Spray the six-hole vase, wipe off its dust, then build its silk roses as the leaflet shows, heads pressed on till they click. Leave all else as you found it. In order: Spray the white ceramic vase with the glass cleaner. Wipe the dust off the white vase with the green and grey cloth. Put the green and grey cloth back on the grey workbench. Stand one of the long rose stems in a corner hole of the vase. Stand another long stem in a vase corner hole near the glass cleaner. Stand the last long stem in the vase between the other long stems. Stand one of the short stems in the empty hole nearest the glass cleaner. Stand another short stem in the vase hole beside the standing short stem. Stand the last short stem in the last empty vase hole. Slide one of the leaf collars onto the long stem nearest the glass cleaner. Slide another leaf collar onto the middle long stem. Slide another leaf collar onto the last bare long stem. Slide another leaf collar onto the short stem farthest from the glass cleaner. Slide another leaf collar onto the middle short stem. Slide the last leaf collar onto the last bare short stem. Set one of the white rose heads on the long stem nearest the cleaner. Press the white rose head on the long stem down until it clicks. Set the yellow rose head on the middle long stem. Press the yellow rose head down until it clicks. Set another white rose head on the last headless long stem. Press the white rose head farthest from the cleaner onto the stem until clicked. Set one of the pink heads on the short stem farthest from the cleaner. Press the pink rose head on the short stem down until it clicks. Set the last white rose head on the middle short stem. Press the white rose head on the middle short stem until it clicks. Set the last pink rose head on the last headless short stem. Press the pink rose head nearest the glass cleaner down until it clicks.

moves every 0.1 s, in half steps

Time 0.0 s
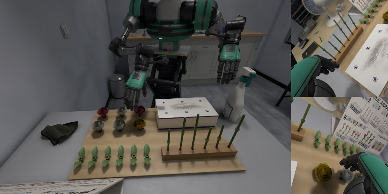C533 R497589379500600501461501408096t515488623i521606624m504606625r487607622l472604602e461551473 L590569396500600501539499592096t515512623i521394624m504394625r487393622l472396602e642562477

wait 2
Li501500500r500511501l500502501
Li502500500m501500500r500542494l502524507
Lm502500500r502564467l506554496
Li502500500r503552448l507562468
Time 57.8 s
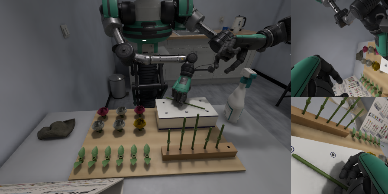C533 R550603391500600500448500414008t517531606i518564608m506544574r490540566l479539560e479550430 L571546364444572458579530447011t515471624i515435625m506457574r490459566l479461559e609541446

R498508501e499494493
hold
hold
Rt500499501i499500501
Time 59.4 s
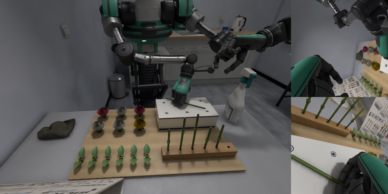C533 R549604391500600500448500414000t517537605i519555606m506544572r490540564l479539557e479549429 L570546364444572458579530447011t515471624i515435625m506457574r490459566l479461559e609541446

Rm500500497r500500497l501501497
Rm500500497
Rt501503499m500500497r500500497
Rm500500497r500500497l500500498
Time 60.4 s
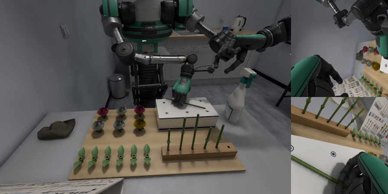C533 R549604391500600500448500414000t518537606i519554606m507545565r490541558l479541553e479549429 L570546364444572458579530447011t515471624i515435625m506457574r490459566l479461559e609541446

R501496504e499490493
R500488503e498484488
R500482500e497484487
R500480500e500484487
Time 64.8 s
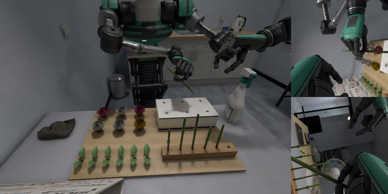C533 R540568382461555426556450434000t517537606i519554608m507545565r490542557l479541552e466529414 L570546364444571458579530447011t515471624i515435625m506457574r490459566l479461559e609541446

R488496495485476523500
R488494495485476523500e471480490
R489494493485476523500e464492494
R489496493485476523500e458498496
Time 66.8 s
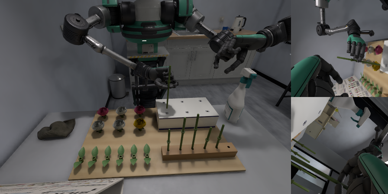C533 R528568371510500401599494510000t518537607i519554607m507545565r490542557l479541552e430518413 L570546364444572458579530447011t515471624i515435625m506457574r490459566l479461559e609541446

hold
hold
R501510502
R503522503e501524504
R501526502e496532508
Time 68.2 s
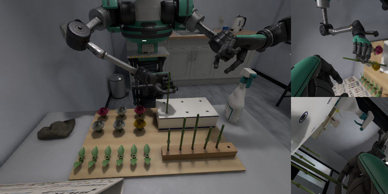C533 R528575371510500400599494510000t518537607i519554607m507545565r490542557l479541552e430525415 L570546364444572458579530447011t515471624i515435625m506457574r490459566l479461559e609541446

R501510502
R501506502
Rt500504498i500497498
hold
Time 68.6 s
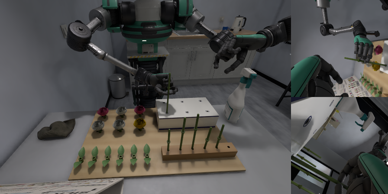C533 R528576371510500400599494510000t517537607i519554607m507545565r490542557l479541552e430526415 L570546364444572458579530447011t515471624i515435625m506457574r490459566l479461559e609541446

hold
R500518497
R499538496t501503499i501497499
R500548497t500501500i500499500
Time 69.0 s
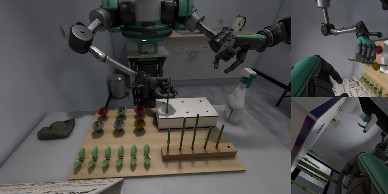C533 R528581370510500400599494510000t517537607i519554608m507545565r490542557l479541552e431528416 L570546364444572458579530447011t515471624i515435625m506457574r490459566l479461559e609541446

R502546499t500499500i500501500
R500538500t500499500e517518502
R500526500t500498499i500502499
R500512500t500497500i500503500
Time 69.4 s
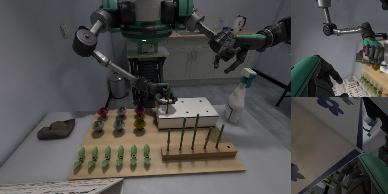C533 R528589370510500400599494510000t517535607i519556607m507545565r490542557l479541552e435532416 L570546364444572458579530447011t515471624i515435625m506457574r490459566l479461559e609541446

Rt500494501i499507500m500500501r500499501l500500501
Rt500491500i499511500m500499505r500499502l500499504
Rt500493499i499509500m500500506r500499506l500499503
Rt500496499m500500506r500499505
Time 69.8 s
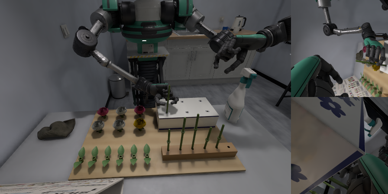C533 R528589370510500400599494510014t517526606i518567607m507544570r490541561l478540556e435533416 L570546364444572458579530447011t515471624i515435625m506457574r490459566l479461559e609541446

Rm500500505r500500504l500500502
R501496507r500500502 L499500498503496500500
R500492518r500500502 L496500495506490501500
R495484532502502499500r500500502l500500502e476512512 L492500494510482500500
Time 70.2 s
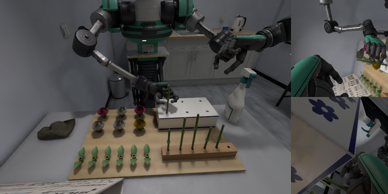C533 R528588373510500400599494510015t517526606i518567607m507544574r490541564l478540557e434533416 L570547363446573457582532452011t515471624i515435625m506457574r490459566l479461559e609542446

R493474545504506499500e469514515 L488498492513474497500
R492468543510512497500r500500501 L485498489516468497500
R490464529517522496500l501500501 L484498487517468499500e511504517
R489464515522528495500 L486500486516468500500
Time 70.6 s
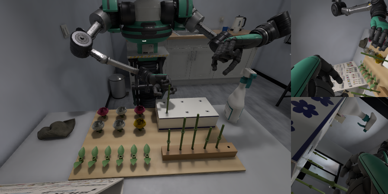C533 R525581380498510401600491497015t517526606i518567607m507544574r490541566l478540559e429534419 L567547360458579456591535475011t515471624i515435625m506457574r490460566l479461559e610543449

R489464509522530495500 L489502486514468499500
R489466509522530495500l500499501 L487500487516468497500
R488466510522530492500 L484498487517468499500
R486466509522530492500 L484500487517468499500
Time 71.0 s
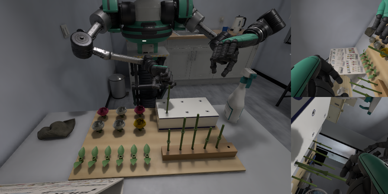C533 R522575382477527407596489474015t517526606i518567607m507544574r490540566l479539560e430535419 L565547357469585457594535502011t515471624i515435625m506457574r490460566l479461559e612544451

R487464506522530495500 L486500486517468499500
R485464507525530495500e516496492 L484500484514468499500
R482464507526526494500 L484500484514468499500
R475464505529520494500 L486500486516468497500
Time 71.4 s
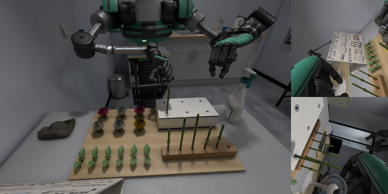C533 R517568384461545420588493453015t517526606i518567607m507544574r490540566l478539560e432535418 L562548354480590462591532528011t515471624i515435625m506457574r490460566l479461559e612543451

R464464501533512496500 L486498486516466497500
R459470497533498496500 L483498486517466499500
R458478496530484496500 L482500484516468500500
R458486496526476497500 L483502483514468499500
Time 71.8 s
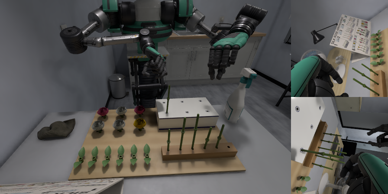C533 R510563384464562430589501455015t517526606i518567607m507544574r490540566l478539560e421530420 L560548351489594469583526550011t515471624i515435625m506457574r490460566l479461559e611541448

R461492496523470497500 L483504483516468497500
R465496495520468496500 L485504481517468499500
R468498493516466497500 L485504481517468499500
R470500491515466496500 L483506480517468499500
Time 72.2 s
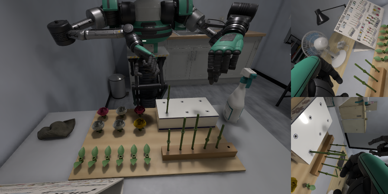C533 R503563383483573434598505481015t517526606i518567607m507544574r490540566l478539560e405522429 L556549347497598480566516573011t515471624i515435625m506457574r490460566l479461559e607540443

R470500491515466496500 L482508478516468497500
R467502491515464496500 L479512478516468497500
R468502490515464496500 L477514475516468497500
R468502490513466497500 L471528467514472499500
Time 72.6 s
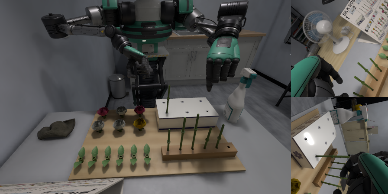C533 R497564381500579439600503504015t517526606i518567607m507544574r490540566l478539560e396516438 L553552343502600491550507587011t515471624i515435625m506457574r490460566l479461559e600537436

R468504490513466497500 L463546455512478498500
R474502490513470497500 L463554455507486499500
R481502492510476497500 L468548464
R489502496506484498500 L479534478
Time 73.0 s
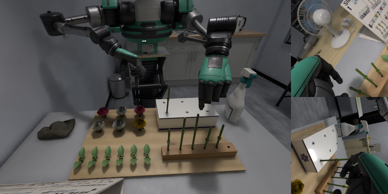C533 R492565379515584448596499527015t517526606i518567607m507544574r490540566l478539560e393513441 L545563334503600498540501592011t515471624i515435625m506457574r490460566l479461559e590537430

R496500501503492500500 L492514491
hold
hold
hold
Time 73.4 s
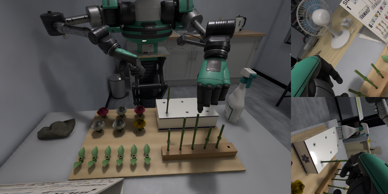C533 R492564380516585449596500529015t517526606i518567607m507544574r490540566l478539560e393513441 L544564333503600497540501592011t515471624i515435625m506457574r490460566l479461559e589537430

L499522498499498498500
L497544497t500498500i500502500
L499554498t500496500i500504500
L502546499
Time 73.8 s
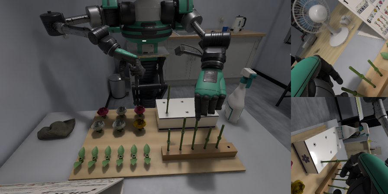C533 R492564379516585449596500529015t517526606i518567607m507544574r490540566l478539560e393513441 L544571333504600497539501592008t515469624i515436626m506457574r490460566l479461559e588540431

L503528500t500496500i501505500
L500510500t500497500i501505500
Lt500497500
Lt500497500i500505500
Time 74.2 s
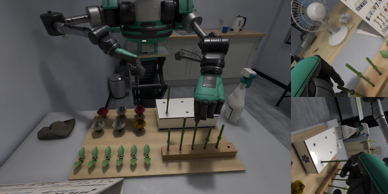C533 R492564380516585449596500529015t517526606i518567607m507544574r490540566l478539560e393513441 L544575333503600497539502592000t515465624i516442626m506457574r490460566l479461559e587541432

Lt500496500i500505500
Li500505500
Lt500499500i500502499
Lt500495498i501507497m500500499r500500499l500499499
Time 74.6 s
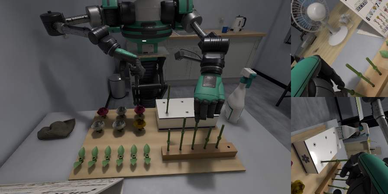C533 R492564380516585449596500529015t517526606i518567607m507544574r490540566l478539560e393513441 L544575333503600497539502592000t515464625i516445626m506457574r490460566l479461559e587541432

Lt501490496i502510495m500500497r500500497l501500497
Lt501488496i502511496l501499497
L501496502m500500497r500500497
L501484502m500500497r500500497l501499497
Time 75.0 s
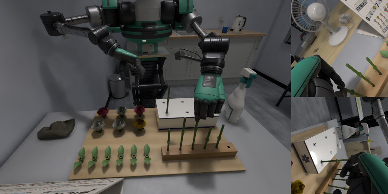C533 R492564379516585449596500529015t517526606i518567607m507544574r490540566l478539560e393513441 L544575333504600497539501592000t515463624i516446625m506456571r490459563l479460556e588541432

L498468501i502511496m500500497
L499450506t502490497m500500497r500500497l500500498
L503436513m500500497r500500497l500500498
L517424530e534480503
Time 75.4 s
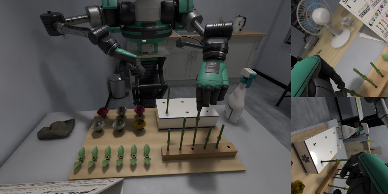C533 R492564379516585449596500529015t517526606i518567607m507544574r490540566l478539560e393513441 L545563335503600497539502592000t515463624i517446625m506456567r490460560l479460553e589538431

L529422548m500500497r500499497l500499498
L542432564
L550444573m500500497
L558464580500502503500m500499498r500499499l500499499
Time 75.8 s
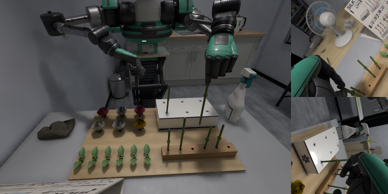C533 R492564380516585449596500529015t517526606i518567607m507544574r490540566l478539560e393513441 L554549348503600496539503592000t515463624i517446625m507456564r490459557l479459552e601537436

L563480580501502504500
L567490582501500504500
L567496582501500504500m500499499r499499499
L561498577501500504500
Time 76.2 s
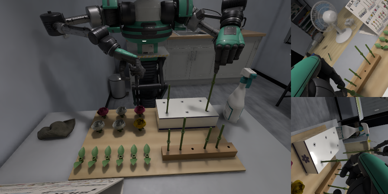C533 R492564379516585449596500529015t517526606i518567607m507544574r490540566l478539560e393513441 L566548364500600495539505592000t515463624i517446625m507455563r490458557l478458551e616539452

L553498568
L537498545503500503500
L518500522
L505500506
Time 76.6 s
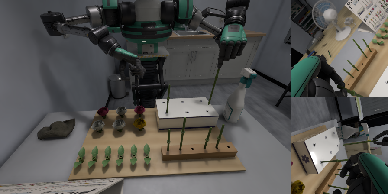C533 R492564380516585449596500529015t517526606i518567607m507544574r490540566l478539560e393513441 L574547374498600495539505592000t515463624i517446625m507454563r490457556l478458551e623538463

L501500502
hold
hold
L503518500
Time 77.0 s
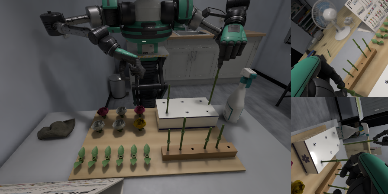C533 R492564380516585449596500529015t517526606i518567607m507544574r490540566l478539560e393513441 L574547374498600496539505592000t515463624i517446625m507454563r490457556l478458551e623538463

L504538499
L504540499
L503530500
L501516502
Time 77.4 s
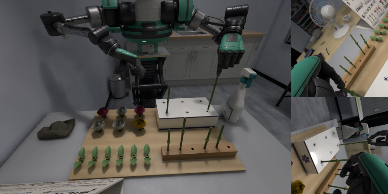C533 R492564379516585449596500529015t517526606i518567607m507544574r490540566l478539560e393513441 L575555374498600496539505592000t515463624i517446625m507454563r490457556l478458551e624540466

hold
L500500500
hold
hold
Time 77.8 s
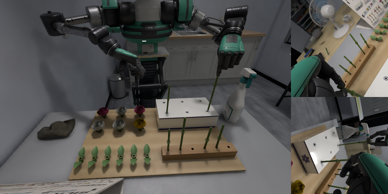C533 R492564380516585449596500529015t517526606i518567607m507544574r490540566l478539560e393513441 L575555374498600496539505592000t515463624i517446625m507454563r490457556l478458551e624540466

L497502500
L496504498
L499508498t502489496i501510496
L500510500
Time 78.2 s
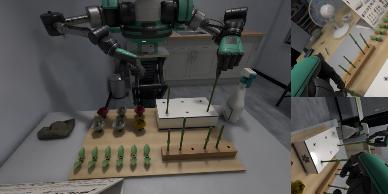C533 R492564380516585449596500529015t517526606i518567607m507544574r490540566l478539560e393513441 L574557374498600496539505592000t515463624i516446625m507454563r490457556l478458551e623540466

L500508500
hold
hold
hold
L498518501
